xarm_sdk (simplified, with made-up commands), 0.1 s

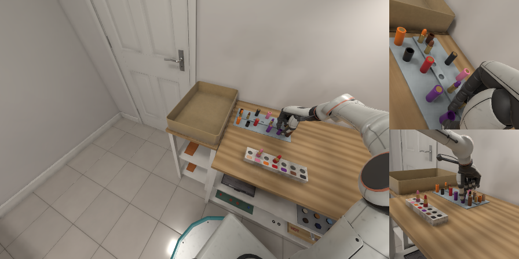R 699 230 46, -1 0 -100, 61 79 -1, 5, tips 22 45 176, 23 82 178, 9 61 101, -14 57 90, -30 55 81. Base. Camera -4 213 611, 46 47 -75, 72 -70 0
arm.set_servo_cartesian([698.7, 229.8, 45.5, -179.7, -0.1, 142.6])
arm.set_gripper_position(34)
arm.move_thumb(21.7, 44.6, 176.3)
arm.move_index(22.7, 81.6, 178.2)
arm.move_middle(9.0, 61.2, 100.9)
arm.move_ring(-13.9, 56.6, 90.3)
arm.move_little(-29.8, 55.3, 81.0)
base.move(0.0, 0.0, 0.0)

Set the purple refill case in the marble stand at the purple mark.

arm.set_servo_cartesian([698.2, 230.6, 48.4, -179.7, -0.1, 142.6])
arm.set_gripper_position(0)
arm.move_thumb(22.5, 57.4, 173.1)
arm.move_index(24.5, 68.6, 174.2)
arm.move_middle(9.0, 61.3, 96.4)
arm.move_ring(-13.9, 56.7, 86.3)
arm.move_little(-28.9, 56.3, 77.4)
base.move(0.0, -0.1, 0.0)
